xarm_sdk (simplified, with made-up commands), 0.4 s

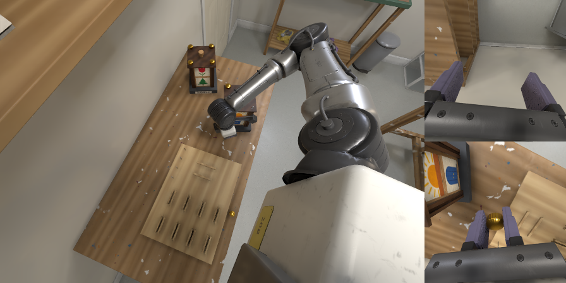R 260 -350 208, -19 -16 -97, -65 76 0, 25. L 279 518 287, 0 0 -100, 0 100 0, 94. Base. Head -62 68. Camera 186 -50 857, 17 -33 -93, -89 -46 0
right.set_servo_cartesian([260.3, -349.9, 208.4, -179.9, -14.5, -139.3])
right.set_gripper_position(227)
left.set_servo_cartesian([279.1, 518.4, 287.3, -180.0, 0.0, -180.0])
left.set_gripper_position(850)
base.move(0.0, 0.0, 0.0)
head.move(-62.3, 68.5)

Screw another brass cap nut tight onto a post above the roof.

right.set_servo_cartesian([249.5, -399.1, 224.8, -179.7, -10.1, -121.5])
right.set_gripper_position(0)
left.set_servo_cartesian([279.0, 518.4, 287.3, -180.0, 0.0, -180.0])
base.move(0.0, -0.1, 0.0)
